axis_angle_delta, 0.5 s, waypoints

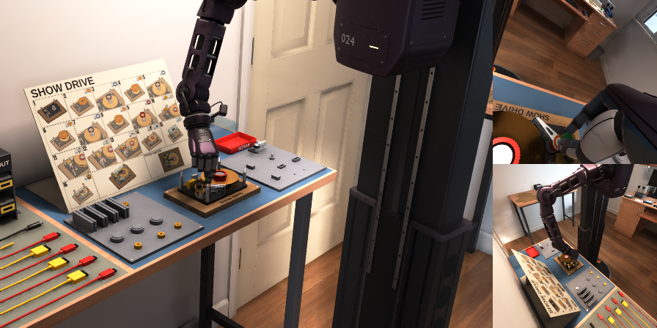R 178 -371 73, -1 0 -100, 32 95 0, 3, tips 13 28 104, 13 49 106, 6 37 54, -9 36 48, -18 35 43. Base. Camera 1024 763 754, -59 -69 -41, -78 63 6

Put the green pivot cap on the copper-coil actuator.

position: 0.0 0.0 -0.6; rotation: -0.38 -0.69 0.61 0.1; gripper: 0.0; thumb: 0.1 0.5 -0.1; index: 0.1 -0.6 -0.2; middle: 0.0 -0.1 0.2; ring: 0.0 -0.1 0.2; little: 0.1 -0.1 0.2
base: 0.0 0.0 0.0
